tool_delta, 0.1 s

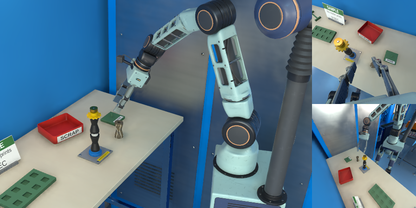R -115 822 1464, -47 88 3, -12 -10 99, 59. Base. Camera 1865, 2 49 87, 100 -4 0

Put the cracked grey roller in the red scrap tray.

R474509514494510514500 B500500500
